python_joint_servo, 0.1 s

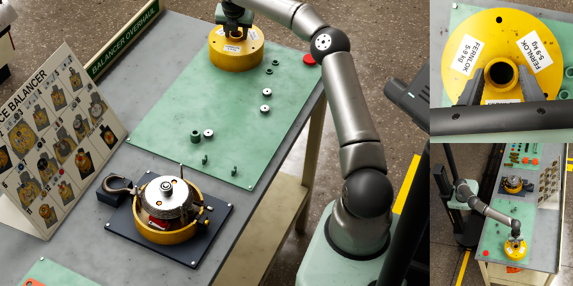R joints -121 -62 -123 51 -64 76 61, 591 -491 1017, 7 -30 -95, -98 -22 0, 46. Torso joints 525. Camera -28 951 2236, 29 -60 -74, -91 -42 -1
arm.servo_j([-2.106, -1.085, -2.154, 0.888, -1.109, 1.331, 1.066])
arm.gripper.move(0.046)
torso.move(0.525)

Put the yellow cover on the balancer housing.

arm.servo_j([-2.100, -1.067, -2.149, 0.914, -1.105, 1.334, 1.080])
arm.gripper.move(0.036)
